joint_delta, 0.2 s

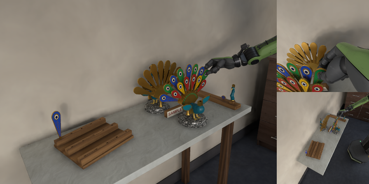R joints -21 42 76 17 112, 436 -419 987, 67 59 -45, 67 -74 5, 0, tips 15 41 124, 24 55 125, 7 55 126, -10 37 60. Torso joints 927. Base. Camera 542 667 1317, 21 -91 -37, -98 -20 -6

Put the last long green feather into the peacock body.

R507488497494490500t501511496i499495498m500495498r500501500
